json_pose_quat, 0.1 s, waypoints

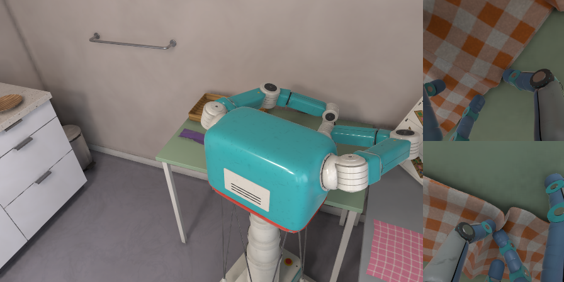R 358 -73 26, 8 2 -100, 13 99 3, 0, tips 0 -6 124, 75 0 122, 0 8 123, -75 0 122. L 474 -36 32, -2 -1 -100, -15 99 -1, 34, tips 0 24 123, 96 0 108, 0 -24 123, -95 0 110. Base. Camera -739 -462 1095, 56 55 -62, 64 -76 -9
{"right": {"position": [0.358, -0.073, 0.026], "rotation": [0.040, 0.065, 0.997, 0.011], "gripper": 0.000, "thumb": [0.000, -0.006, 0.124], "index": [0.075, 0.000, 0.122], "middle": [0.000, 0.008, 0.123], "ring": [-0.075, 0.000, 0.122]}, "left": {"position": [0.474, -0.036, 0.032], "rotation": [0.010, 0.073, -0.997, 0.005], "gripper": 0.034, "thumb": [0.000, 0.024, 0.123], "index": [0.096, 0.000, 0.108], "middle": [0.000, -0.024, 0.123], "ring": [-0.095, 0.000, 0.110]}, "base": [0.000, 0.000, 0.000]}

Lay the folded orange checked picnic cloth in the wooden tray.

{"right": {"rotation": [0.039, 0.070, 0.997, 0.011], "thumb": [0.000, 0.018, 0.106], "middle": [0.000, -0.024, 0.097], "ring": [-0.076, 0.000, 0.122]}, "left": {"position": [0.474, -0.036, 0.021], "gripper": 0.033, "ring": [-0.096, 0.000, 0.109]}, "base": [0.000, 0.000, -0.001]}
